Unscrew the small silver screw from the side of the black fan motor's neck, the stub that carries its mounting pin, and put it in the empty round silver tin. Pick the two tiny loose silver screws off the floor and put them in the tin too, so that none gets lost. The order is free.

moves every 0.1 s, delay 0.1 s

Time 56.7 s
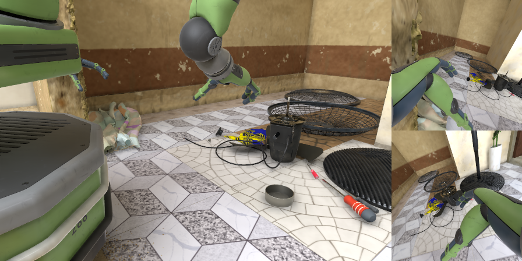C519 R522535425481567572598506520118t515473641i523610644m506610644e531408370 L408535501575564484461524411118t515527641i523390644m506390644e316423483

R529516520495515499500t500510503i500488500m500488500
R538521526494519499500t500510501i500488500m500488500
R542524529493521499500t500510500i500488500m500488500 L499499500
R545525530493523499500i500488500m500488500
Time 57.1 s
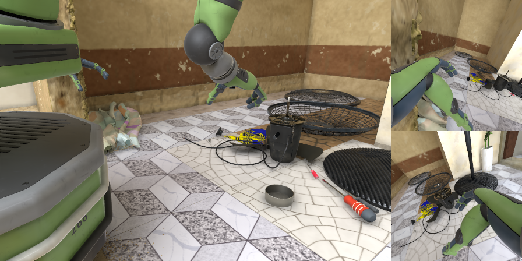C519 R529539429489570571599507509098t515483644i523596644m506597644e532411375 L408535501575564484461524411118t515527641i523390644m506390644e316423483

R545525531492523498500t500505500i500488500m500488500
R546525532492524498500t500505501i500488500m500488500
R546525532492524498500t500507499i500488500m500488500
R546525533492524499500t500508499i500488500m500488500
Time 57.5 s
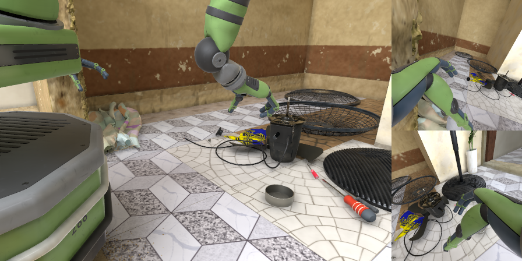C519 R546548438507575565598505483074t515491646i523579644m506580644e532417387 L407535501575564484461524411118t515527641i523390644m506390644e315423483

R545526532492523499500t500506500i500489500m500488500
R542526532493521499500t500509501i500495500m500495500
R538526531494517499500t500512502i500496500m500496500
R531525528496512499500t500512501m500498500
